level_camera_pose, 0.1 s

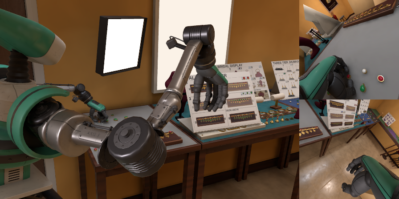R 162 262 747, -13 98 -13, 70 19 69, 36, tips 15 21 124, 21 72 125, 4 72 125, -12 73 122, -27 75 109. L -276 603 1402, 6 100 -1, -98 6 16, 12, tips 17 -28 107, 18 -66 108, 6 -44 74, -10 -40 66, -21 -39 59. Base. Camera 600, 1 31 95, 100 -2 0
R540566437487598487570519569036t500500500i500500500m500500500r500500500l500500500 L431651601506600499402506516012t500500500i500500500m500500500r500500500l500500500 B500500500

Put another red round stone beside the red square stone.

R541566437487598487570519569036i500501500 L431651601506600499402506516004t500495500i500505500l500500501
